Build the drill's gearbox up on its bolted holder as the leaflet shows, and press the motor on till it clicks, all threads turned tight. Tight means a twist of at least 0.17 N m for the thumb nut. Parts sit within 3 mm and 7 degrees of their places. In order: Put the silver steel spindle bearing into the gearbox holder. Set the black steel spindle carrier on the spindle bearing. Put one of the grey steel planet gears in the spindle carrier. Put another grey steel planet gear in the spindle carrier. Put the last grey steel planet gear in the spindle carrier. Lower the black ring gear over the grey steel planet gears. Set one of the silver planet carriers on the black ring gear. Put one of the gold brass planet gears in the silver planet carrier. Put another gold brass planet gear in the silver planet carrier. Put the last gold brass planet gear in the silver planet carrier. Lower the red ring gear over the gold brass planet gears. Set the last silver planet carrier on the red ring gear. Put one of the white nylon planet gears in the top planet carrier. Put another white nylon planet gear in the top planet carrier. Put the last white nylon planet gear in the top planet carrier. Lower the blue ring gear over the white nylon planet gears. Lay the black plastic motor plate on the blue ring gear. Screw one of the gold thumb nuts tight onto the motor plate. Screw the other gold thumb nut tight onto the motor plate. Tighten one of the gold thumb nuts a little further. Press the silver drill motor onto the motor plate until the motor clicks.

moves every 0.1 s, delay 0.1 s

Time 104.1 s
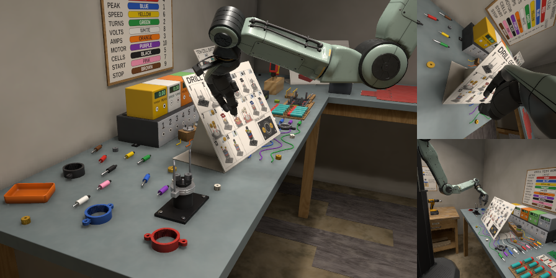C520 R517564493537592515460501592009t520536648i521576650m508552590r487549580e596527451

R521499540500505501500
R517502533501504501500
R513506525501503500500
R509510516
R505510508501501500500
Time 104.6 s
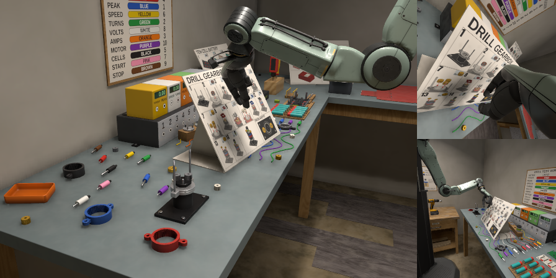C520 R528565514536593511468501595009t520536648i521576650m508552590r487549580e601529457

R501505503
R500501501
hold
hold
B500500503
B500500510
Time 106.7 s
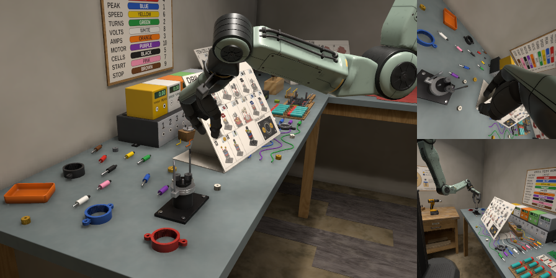C520 R501567451526592528426500568009t520536648i521576650m508552590r487549580e594529435

R501500502
B507500505
R500499501 B518500511
B530500524
R496502501 B539501535
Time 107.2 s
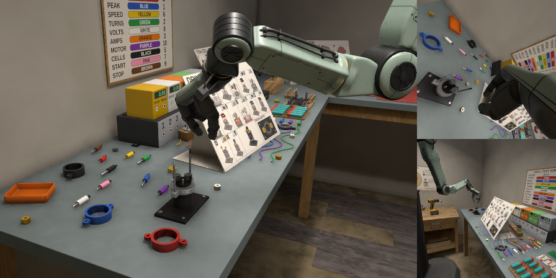C520 R497567449524593529424500565009t520536648i521576650m508552590r487549580e588529438

B547502541
B552503544
B555503545
B555504543
B553504541
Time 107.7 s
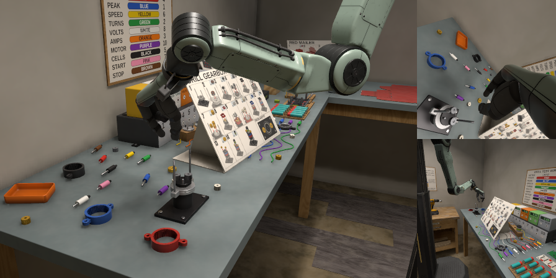C520 R475567447521593531417500555009t520536648i521576650m508552590r487549580e569529446

B548503535
B541503528
B531503522
B520502513
R503499500 B509502503
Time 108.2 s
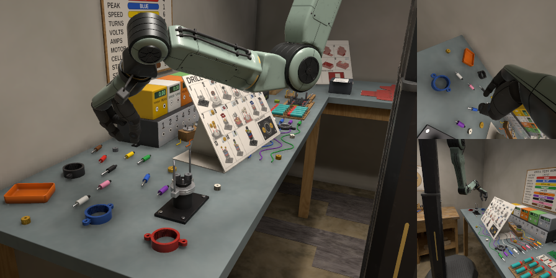C520 R454567440517593534410501544009t520536648i521576650m508552590r487549580e548529451

hold
hold
hold
hold
hold
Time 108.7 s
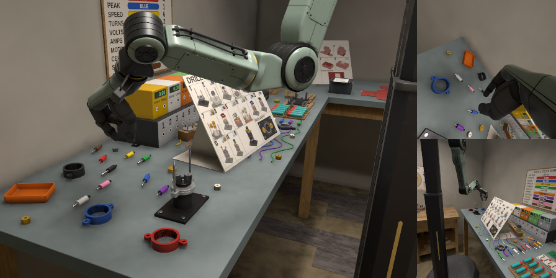C520 R453567441517593534410500544009t520536648i521576650m508552590r487549580e546529452

hold
hold
R498503509500501500500t500498500i499503500 B500500500
R494507519499502500500t500497500i499504500
R491511529499503501500
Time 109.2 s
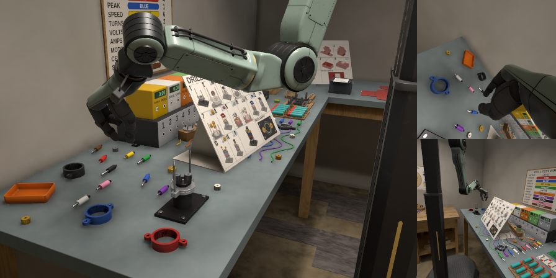C520 R452568442517593534410500544009t520536648i521576650m508552590r487549580e546529452

R489514536499504501500
R488515541499504501500
R487515543499504501500
R487516544499505501500
R486516544499505502500
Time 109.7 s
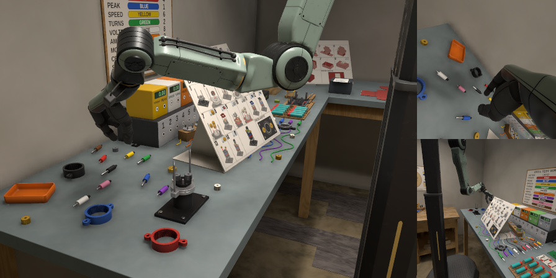C520 R445576464519594530414501552014t520533648i520580650m508552590r487549580e544530459

R486516544499504502500
R487516544499504502500
R487516545499505502500
R486516545499505502500
R486516544500504502500
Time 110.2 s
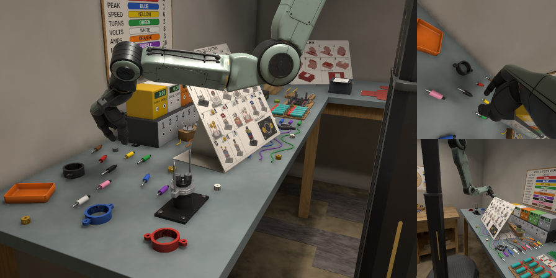C520 R438585487520595525419501559014t520533648i520580650m508552590r487549580e540528464

R486516543500504502500
R486516544499505502500
R486515544499505502500
R488514540500504502500
R489513535500503502500
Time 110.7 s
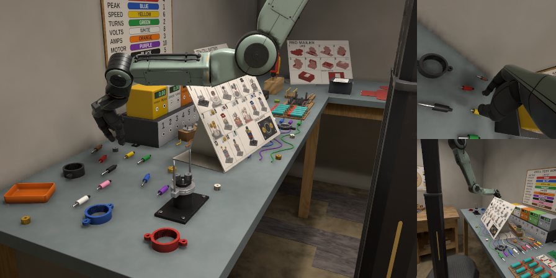C520 R431594511521595521425501566014t520533648i520580650m508552590r487549580e529524472

R491510527500502502500
R494506518500502501500
R497502509
hold
hold
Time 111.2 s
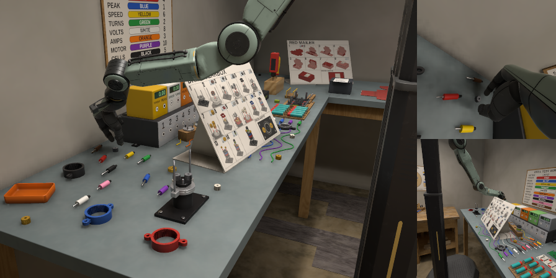C520 R426599524520596520428501570014t520533648i520580650m508552590r487549580e520519478

hold
R499505502500500501500
R498510504500501502500
R498512503
R499511501
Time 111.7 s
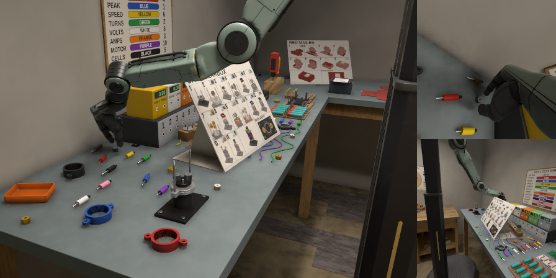C520 R426601525519596520429500570014t520533648i520580650m508552590r487549580e520518479

R500509500
R501508500
R500505500
R500502500
hold
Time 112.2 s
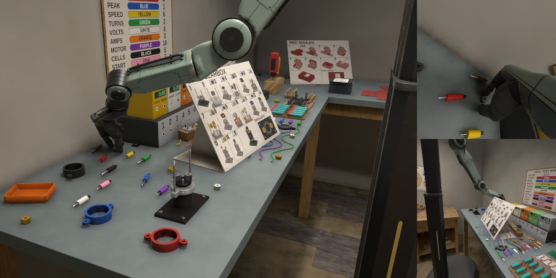C520 R426606525519596520429499570014t519533648i520579650m508552590r487549580e517516479

hold
Rt500504500i500497500
Rt500505500i500496500
hold
Rt500504500i500495500
Rt500504500i501495500
Ri501494500
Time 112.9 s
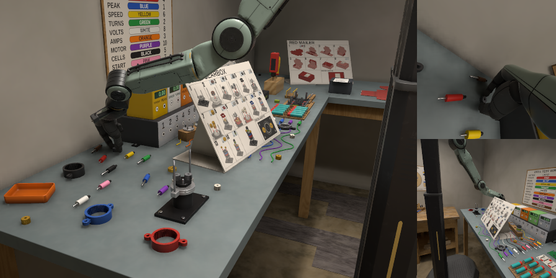C520 R425606525518596520429499570007t519538648i521577650m508552590r487549580e517516479

R501502499t500504500i501493500
Rt500504500i501493499
Ri501492499
Rt500502499i501494498m500500499r500500499
Rt501503499m500500496r500500497
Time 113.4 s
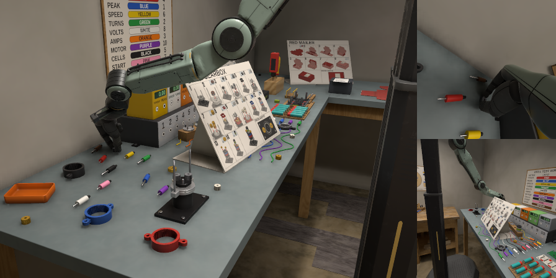C520 R425606525518596520429499570002t519541649i521572651m508552590r487549580e517516479

Rr500500496
R501499499t501504499m500500496
R501495499m500500496r500500497
R501490499
R501488498500499500500
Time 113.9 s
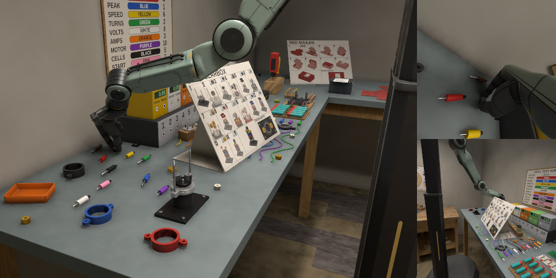C520 R426605525519596520429499570002t519540649i521571650m508553585r487549576e518517479

R503488491500498500500r500501499
R506487481500497500500
R512487471500495499500
R516486461500492499500
R519486455500491500500
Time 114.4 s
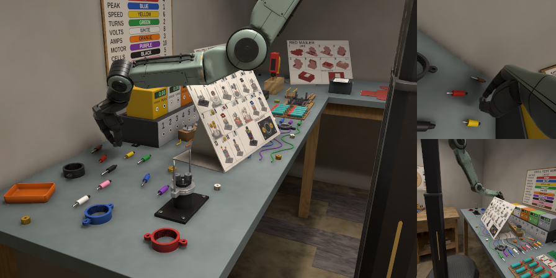C520 R429598517517596521425499566002t519540649i521571650m508553583r487550574e527523475

R521487453500491500500
R522489453500491499500
R523490454500491499500
R524490454500491499500
R526491455499491499500
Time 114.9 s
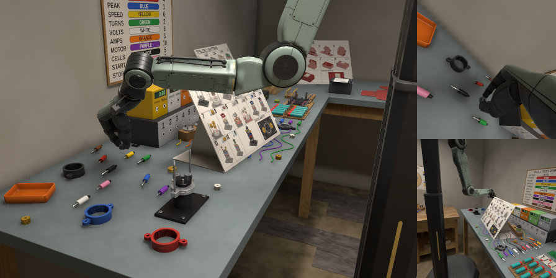C520 R442590489513596525414498550002t519540649i521571650m508553583r487550574e551532466

R528491455499491499500
R529491456500491499500
R529492457500491499500
R531493458499490499500
R532493459499490499500
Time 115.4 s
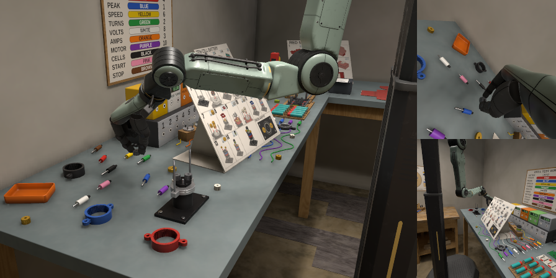C520 R456585467509596527407498536002t519540649i521571650m508553583r487550574e564534465

R533494459499491499500
R535495460499491499500
R536496461499491499500
R534497464499491499500
R532499469500492499500
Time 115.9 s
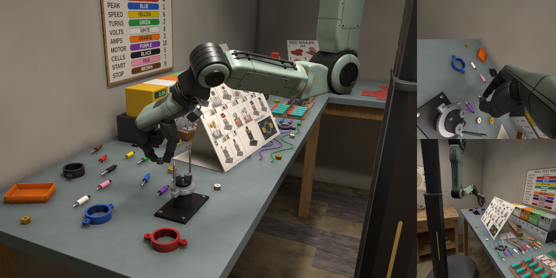C520 R477582443503596528401498517002t519540649i521571650m508553583r487550574e580534471

R526502475500494499500
R518505482499496499500
R511506489499497499500
hold
R501501499
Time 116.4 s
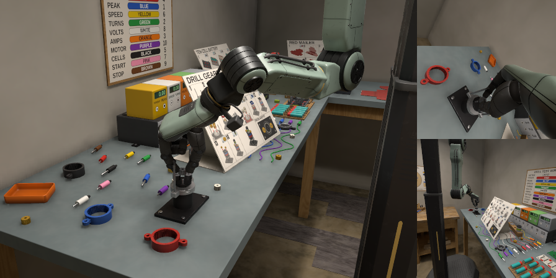C520 R487583433501596528400498508002t519540649i521571650m508553583r487550574e583534475

hold
hold
R499505500499500499500
R498510500499500498500
R499509500
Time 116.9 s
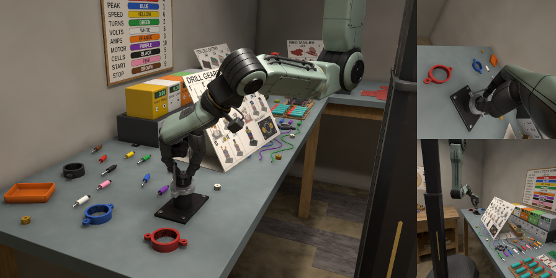C520 R488585433502596527400500507002t519540649i521571650m508553583r487550574e583534475

R499506500
R500505501
R500504501
R500503500
R500501500
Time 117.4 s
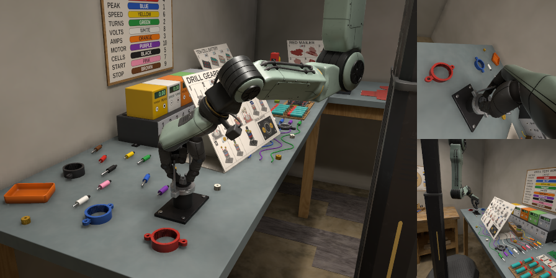C520 R487588433503596527400501507002t519540649i521571650m508553583r487550574e582534474

hold
hold
Rt501503499i500498499
Rt500501500i500499500
Rt500499500i500501500
hold
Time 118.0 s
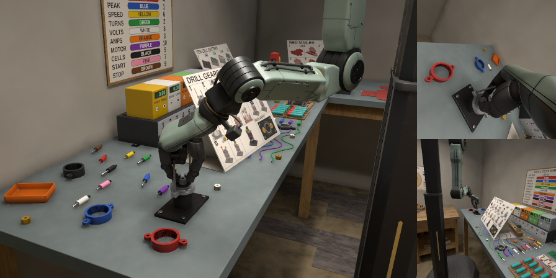C520 R487588433503596527400501507003t519540649i521572650m508553583r487550574e582534474

Rt500499500i500501500
Rt500499500i500501500
Rt500497500i499503500
Rt500497500i499504500
Rm500500502r500500502
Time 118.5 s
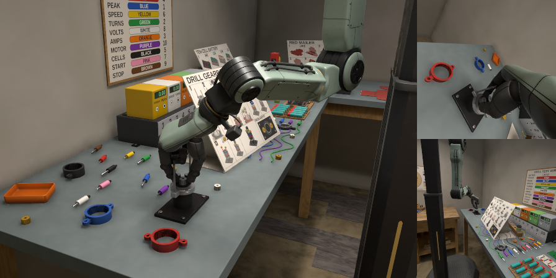C520 R487588433503596527400501507005t519538649i521573650m508553583r487550574e582534474

Ri500502500m500500503r500499504
R500498500m500499504r500499504
R500489500m500499504r500499504
R500478500m500500503
R500470500m500501502
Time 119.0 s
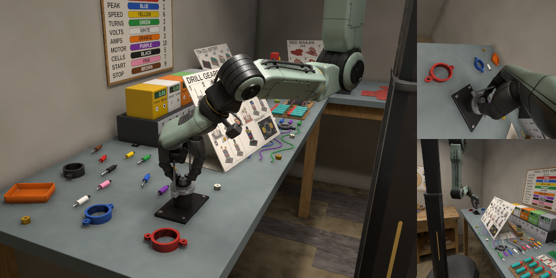C520 R487586433503596527400501508009t519536649i521576650m508552587r487549578e582534474

R500466500
R500470500m500500501
R500478500m500500501
R499488500
hold
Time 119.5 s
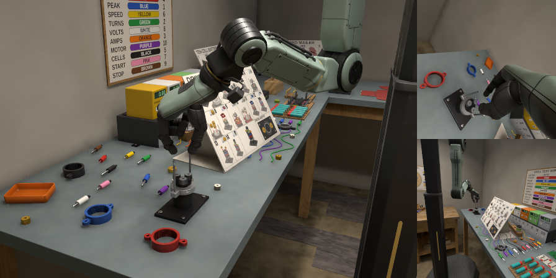C520 R487570433503596527400501507009t519536649i521577650m508552589r487548579e581534473

R500500500
hold
R499500501t501499500i500501500
R492503506t500496500i499504500
R483506511500499500500t501492500i499508500
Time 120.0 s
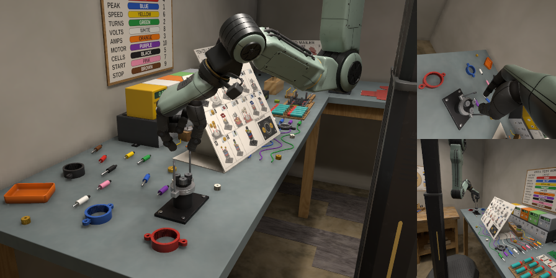C520 R487569433503596527400501507010t519535649i521577650m508552590r487548579e580534472

R473509516500497500500t500490500i499510500
R466511520500496501500t500489500i499511500
R462512523500496501500t500488500i499511500
R459513525500496501500t500488500i499511500
R459514525500496501500t500488500i500511500
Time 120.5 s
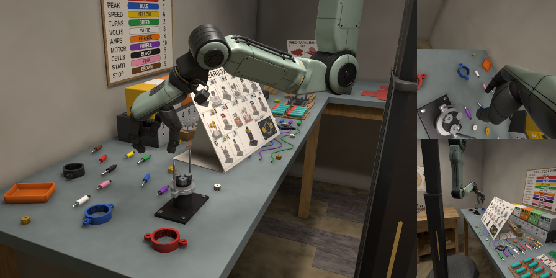C520 R469575444502596527400502502033t519520649i519592650m508552590r487548579e576534468

R459514525500496501500
R458513525500495501500
R459513526500495501500
R459513526500496502500
R458513525500496502500
